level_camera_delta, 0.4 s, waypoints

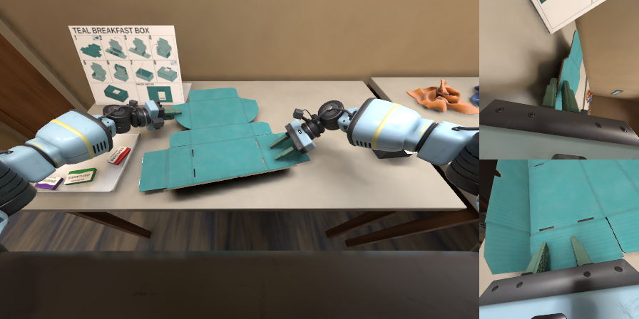R 131 461 357, -75 64 -17, -23 0 97, 44. L -257 433 535, 67 40 63, 50 -87 1, 11. Base. Head 0 55. Camera 480, 0 82 57, 100 0 0

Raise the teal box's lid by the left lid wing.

R499508499500500500500 L500499500499500500499 E503499
